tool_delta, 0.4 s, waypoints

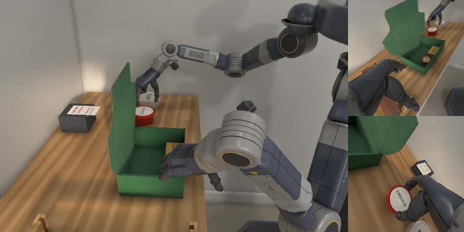R -106 510 1051, 0 100 0, -89 0 -46, 69, tips 15 4 124, 24 89 126, 7 89 125, -10 40 66, -21 39 59. L 53 417 477, 18 94 29, 84 0 -54, 96, tips 15 12 123, 21 -106 124, 4 -106 125, -13 -107 122, -28 -104 102. Base. Camera 608, 1 48 88, 100 -2 0

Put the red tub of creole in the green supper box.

R500500500500500500505t502501501i498506499m498506500r500498499l501499499 L500500500 B500500500
